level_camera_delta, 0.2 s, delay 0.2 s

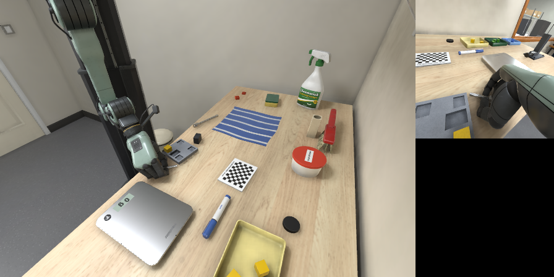R -170 495 467, 40 91 8, 19 0 -98, 0, tips 24 41 127, 26 64 129, 8 52 85, -13 49 76. Camera 491, -3 61 79, 100 5 0

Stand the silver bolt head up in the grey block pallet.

R500488500500500500500t500511497i501490495m500500493r500501496
